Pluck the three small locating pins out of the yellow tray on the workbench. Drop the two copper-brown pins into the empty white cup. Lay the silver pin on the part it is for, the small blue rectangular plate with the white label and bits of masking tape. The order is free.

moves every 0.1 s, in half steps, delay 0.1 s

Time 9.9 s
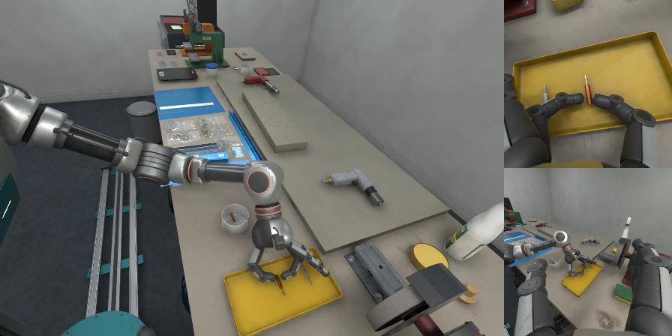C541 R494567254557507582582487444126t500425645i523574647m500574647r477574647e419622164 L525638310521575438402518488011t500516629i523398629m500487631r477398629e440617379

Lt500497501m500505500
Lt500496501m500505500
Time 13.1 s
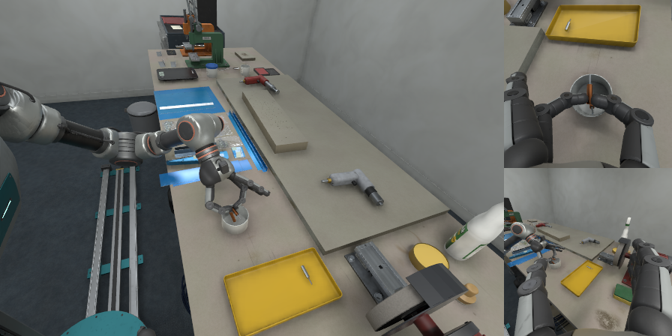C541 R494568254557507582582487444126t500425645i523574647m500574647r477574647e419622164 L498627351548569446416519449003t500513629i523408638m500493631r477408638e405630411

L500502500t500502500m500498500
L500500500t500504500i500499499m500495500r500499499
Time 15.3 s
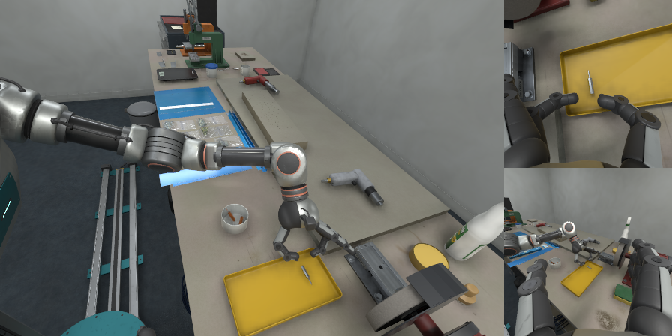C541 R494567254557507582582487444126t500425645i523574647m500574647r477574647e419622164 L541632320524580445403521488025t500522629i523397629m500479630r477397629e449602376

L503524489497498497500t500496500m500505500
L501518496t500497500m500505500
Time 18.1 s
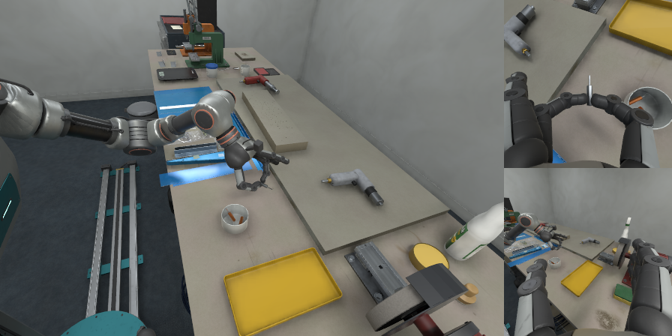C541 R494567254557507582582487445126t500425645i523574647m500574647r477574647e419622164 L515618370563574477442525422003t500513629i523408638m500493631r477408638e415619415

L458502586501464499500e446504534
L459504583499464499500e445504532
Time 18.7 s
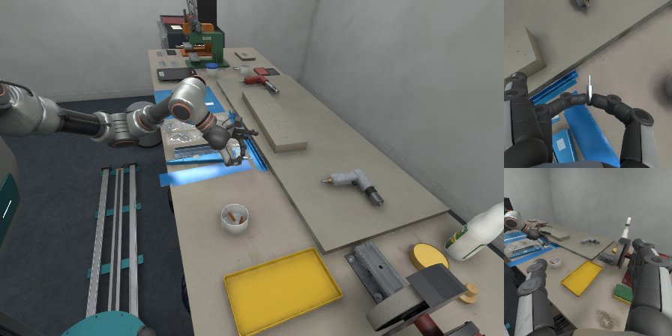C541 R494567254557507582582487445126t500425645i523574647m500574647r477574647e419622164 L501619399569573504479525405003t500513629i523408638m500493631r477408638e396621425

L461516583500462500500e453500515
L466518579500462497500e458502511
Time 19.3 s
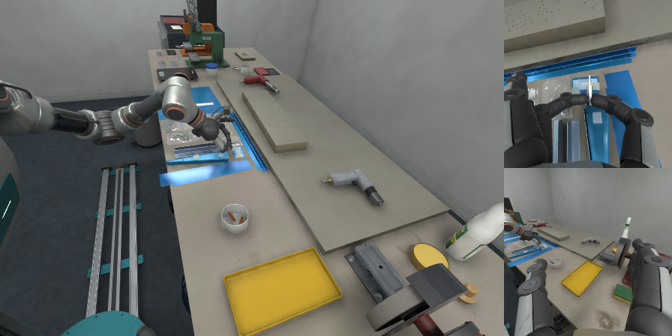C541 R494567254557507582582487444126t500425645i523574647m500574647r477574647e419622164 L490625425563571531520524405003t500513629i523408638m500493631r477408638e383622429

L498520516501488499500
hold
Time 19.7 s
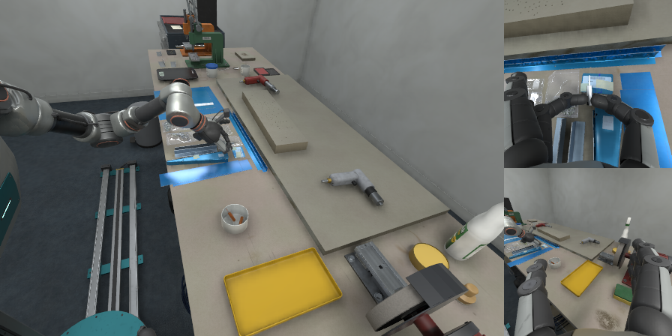C541 R494567254557507582582487444126t500425645i523574647m500574647r477574647e419622164 L489629429560571538530524408003t500513629i523408638m500493631r477408638e381623427

hold
L514508506
L527518510
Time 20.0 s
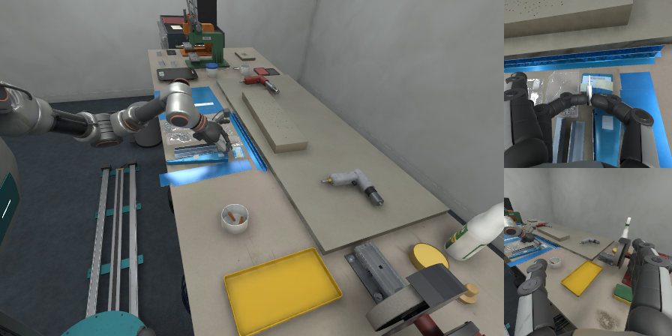C541 R494568254557507582582487444126t500425645i523574647m500574647r477574647e419622164 L489629429560571538530524408003t500513629i523408638m500493631r477408638e381623427

L527524510
L521524507
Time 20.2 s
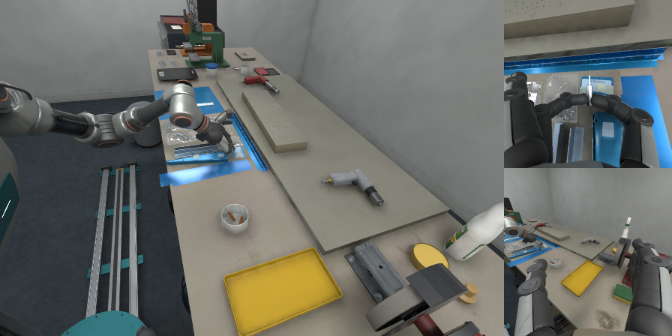C541 R494567254557507582582487444126t500425645i523574647m500574647r477574647e419622164 L492631430560571538530524408003t500513629i523408638m500493631r477408638e383624427

L514522503
L507520501
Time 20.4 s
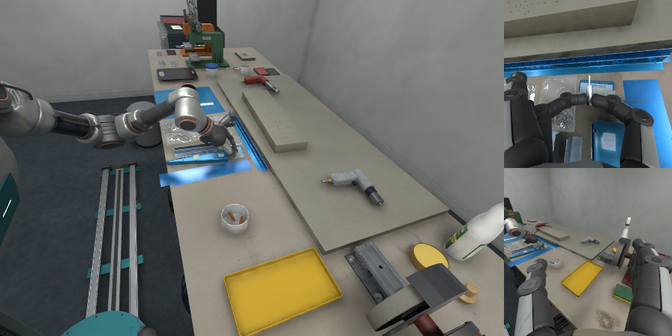C541 R494568254557507582582487444126t500425645i523574647m500574647r477574647e419622164 L495634431559571538530524408003t500513629i523408638m500493631r477408638e384624426

L501516501
L501512501
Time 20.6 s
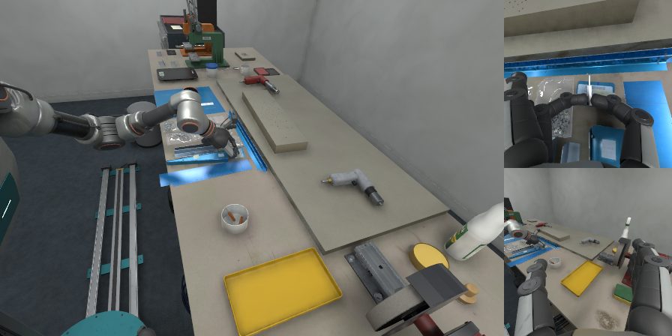C541 R494567254557507582582487444126t500425645i523574647m500574647r477574647e419622164 L496636431560571538530524408003t500513629i523408638m500493631r477408638e384625425

hold
L500502500
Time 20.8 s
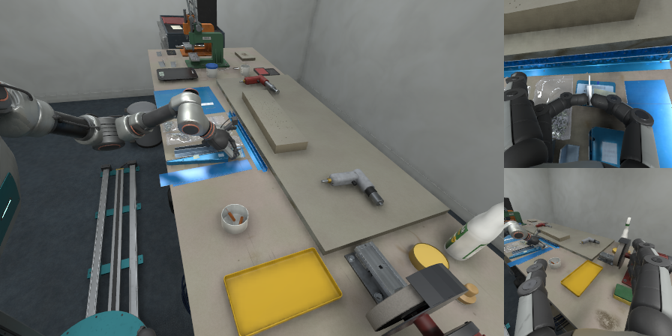C541 R494567254557507582582487444126t500425645i523574647m500574647r477574647e419622164 L496638432560571538530524408003t500513629i523408638m500493631r477408638e384625425

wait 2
Lt500499500m500502499
L500500500t500500501m500501500
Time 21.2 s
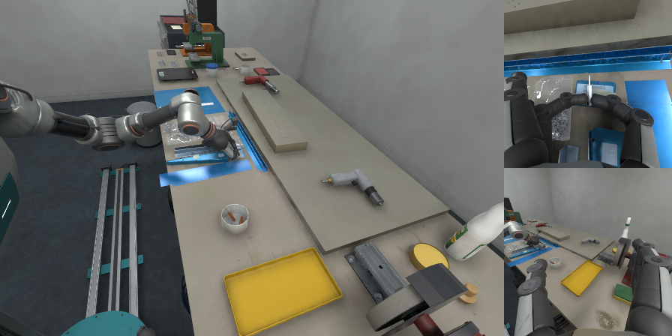C541 R494567254557507582582487444126t500425645i523574647m500574647r477574647e419622164 L496638431560571538530524408003t500513629i523408638m500492631r477408638e384625425

L500498500t500501500m500499500
Lt500502500m500498500
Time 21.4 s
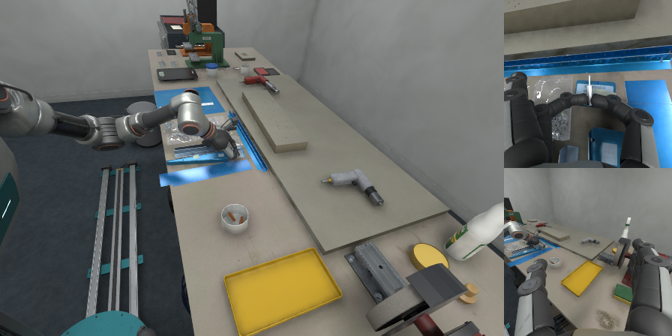C541 R494567254557507582582487444126t500425645i523574647m500574647r477574647e419622164 L496638431560571538530524408003t500513629i523408638m500493631r477408638e384625425

L500496500t500504500i500498499m500494500r500498499
L500492500t500509500i500494495m500489500r500494495
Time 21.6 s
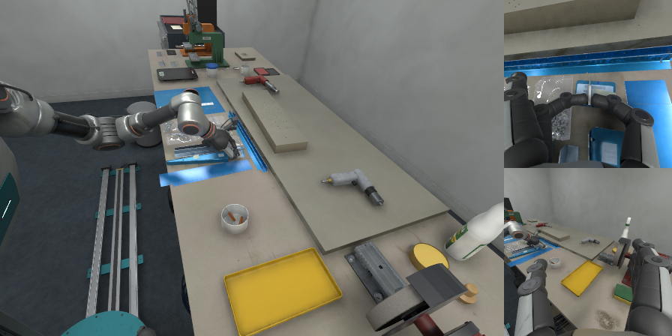C541 R494568254557507582582487444126t500425645i523574647m500574647r477574647e419622164 L496637431560571538530524408004t500514629i523408638m500492631r477408638e384625425

L500482500t500513500i500493494m500485500r500493494e506500500
L497470500t500517501i500496497m500482500r500496497e510496501
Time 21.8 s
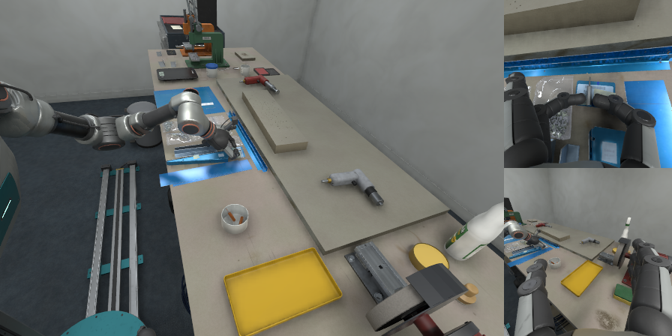C541 R494567254557507582582487444126t500425645i523574647m500574647r477574647e419622164 L496637431560571538530524408012t500517629i523405636m500487631r477405636e384625425

L492454497t500517506i500495496m500482505r500495496
L486440494t500514508m500485508
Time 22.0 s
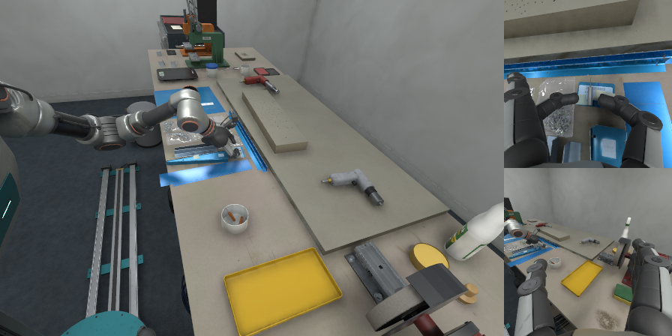C541 R494568254557507582582487444126t500425645i523574647m500574647r477574647e419622164 L496634431560571538530524408031t500526629i523405635m500477631r477405635e385625425

L472432491t500508505i500496497m500491506r500496497
L462426487i500496496r500496496
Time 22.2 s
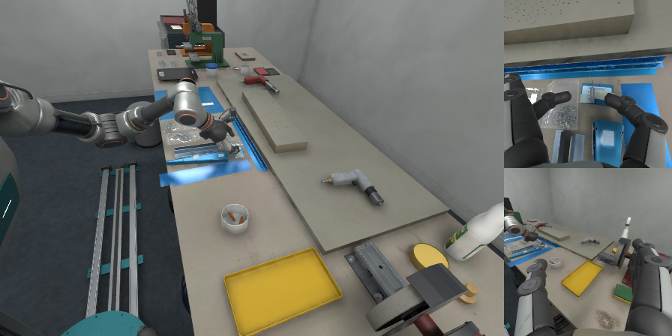C541 R494567254557507582582487444126t500425645i523574647m500574647r477574647e419622164 L494627431560571538530524408051t500535634i523401633m500466635r477401633e386622427

L453430484i500497497r500497497e490458535
L449436483i500496496r500496496e483444545
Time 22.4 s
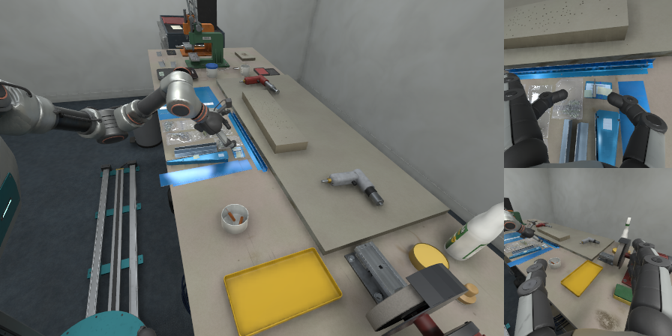C541 R494568254557507582582487444126t500425645i523574647m500574647r477574647e419622164 L490619429560571538530524408058t500538636i523400632m500462638r477400632e386619430

L455450486i500497498r500497498e480446539
L465466490499500501500e486464525
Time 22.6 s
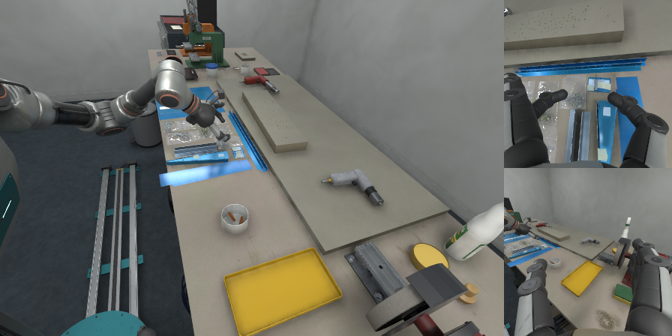C541 R494568254557507582582487444126t500425645i523574647m500574647r477574647e419622164 L484612428560570538530524408059t500539637i523401632m500462638r477401632e384613435

L480482494i500497497r500497497e494482511
Lt500501500i500498498r500498498
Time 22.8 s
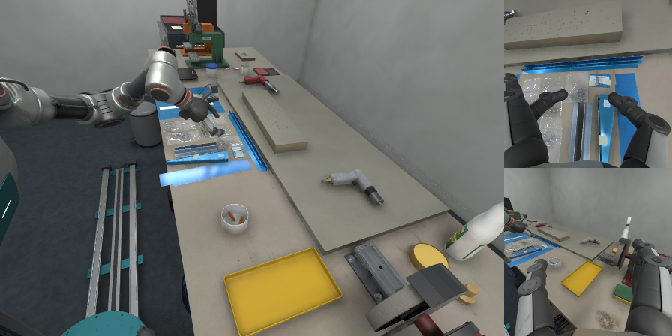C541 R494567254557507582582487444126t500425645i523574647m500574647r477574647e419622164 L480608426560571538530524408059t500539636i523399631m500462638r477399631e382609438

Li500499499r500499499
hold
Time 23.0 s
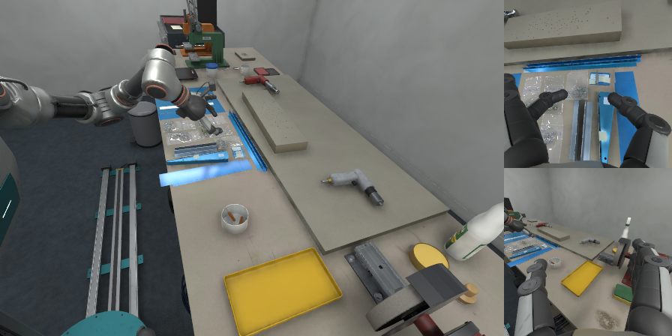C541 R494567254557507582582487444126t500425645i523574647m500574647r477574647e419622164 L479607426560571538530524408059t500539636i523398629m500462638r477398629e381608438

hold
hold
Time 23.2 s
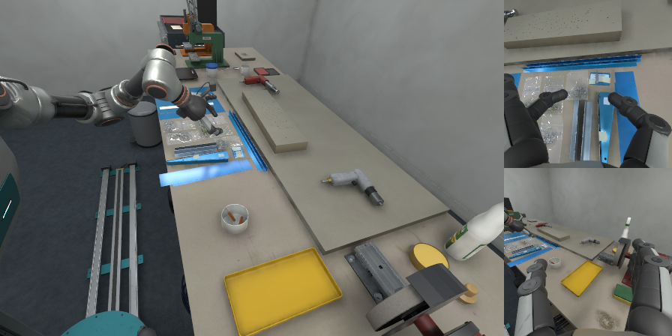C541 R494567254557507582582487444126t500425645i523574647m500574647r477574647e419622164 L479607426559571538530524408059t500539636i523397629m500462638r477397629e382608438

hold
L500500500
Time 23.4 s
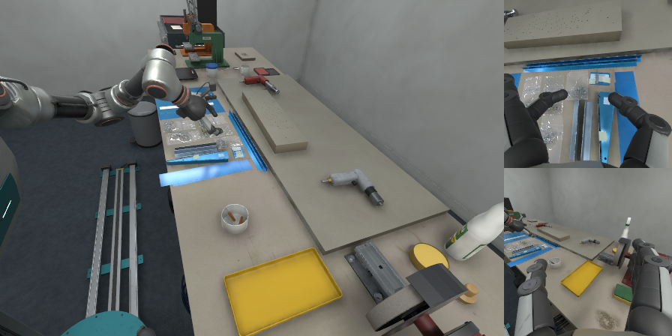C541 R494567254557507582582487444126t500425645i523574647m500574647r477574647e419622164 L479607426559571538530524408059t500539636i523397629m500462638r477397629e382608438

hold
hold
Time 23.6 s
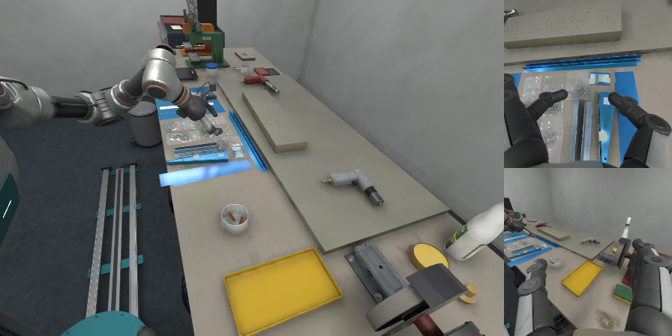C541 R494568254557507582582487444126t500425645i523574647m500574647r477574647e419622164 L479607426559571538530524408059t500539636i523397629m500462638r477397629e382608438

hold
hold
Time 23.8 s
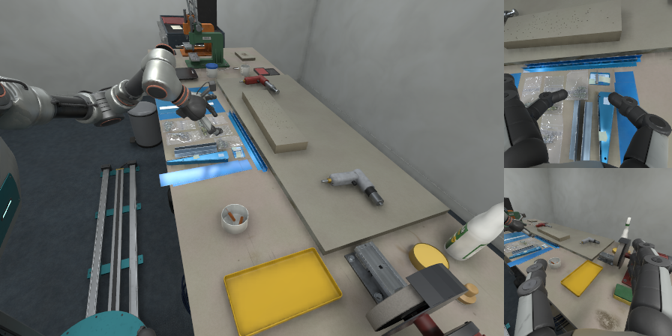C541 R494567254557507582582487444126t500425645i523574647m500574647r477574647e419622164 L479607426559571538530524408059t500539636i523397629m500462638r477397629e382608438

done
